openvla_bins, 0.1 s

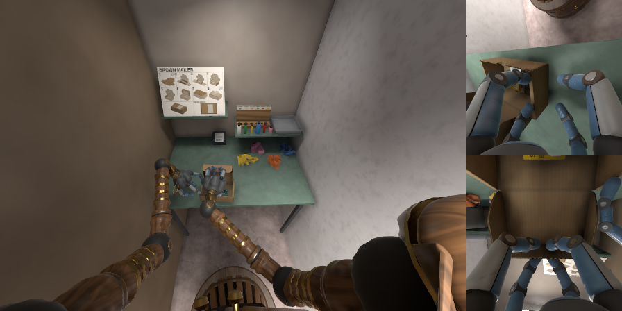R -98 95 963, 7 -55 83, -69 -62 -36, 25, tips 0 -24 176, 19 -1 176, 0 21 175, -20 0 176. L -238 218 1029, 53 58 62, -64 75 -16, 79, tips 0 50 179, 50 0 179, 0 -49 179, -50 0 179. Base. Head -8 47. Camera 974, 0 -67 -74

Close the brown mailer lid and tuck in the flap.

128 129 128 128 128 128 33 128 128 128 128 128 128 128 128 128 128 128 128 128 128 128 128 128 128 104 128 128 128 128 128 128 128 128 128 128 128 128 128 128 128 128 128
